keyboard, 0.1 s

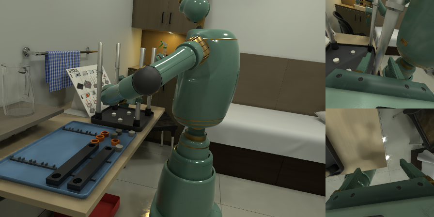R -12 332 1549, 0 100 0, 19 0 98, 110. L -102 294 1068, 44 26 86, 89 0 -46, 49. Base. Camera 1231, 3 29 96, 99 -11 0

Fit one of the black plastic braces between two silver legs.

L> a8 r1 s19 k2 j1 z7
